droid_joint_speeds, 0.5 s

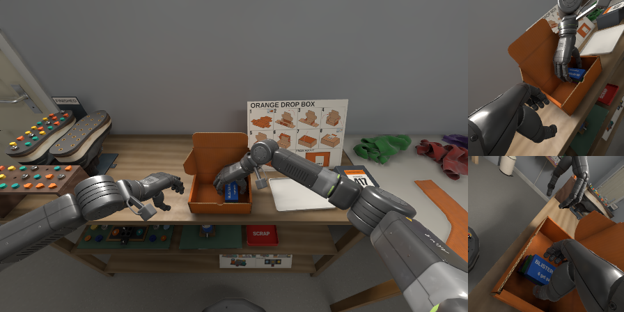R joints 61 21 -69 79 83 -63 -44, 485 13 849, 4 0 -100, 0 100 0, 63, tips 15 7 124, 21 85 126, 4 85 126, -12 86 122, -28 87 110. L joints 32 64 -44 130 45 -55 36, 408 192 919, 12 -14 -98, -89 43 -17, 45, tips 15 -17 124, 21 -77 126, 4 -77 126, -12 -78 122, -28 -80 109. Torso joints 312. Base. Head 0 42. Camera 89 2 1408, 72 0 -69, 0 -100 0

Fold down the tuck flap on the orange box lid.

[0.10, 0.02, 0.04, 0.09, 0.03, -0.10, 0.10, 0.29, 0.000, 0.002, 0.000, 0.000, 0.000, 0.000, 0.000, 0.000, 0.000, 0.000, 0.000, 0.000, 0.000, 0.000, 0.000, 0.00, 0.00, 0.00, 0.00, 0.00, 0.00, 0.00, 0.53, 0.000, 0.000, 0.000, 0.000, 0.000, 0.000, 0.000, 0.000, 0.000, 0.000, 0.000, 0.000, 0.000, 0.000, 0.000, 0.000, 0.000, 0.000, 0.000, 0.00, 0.00]
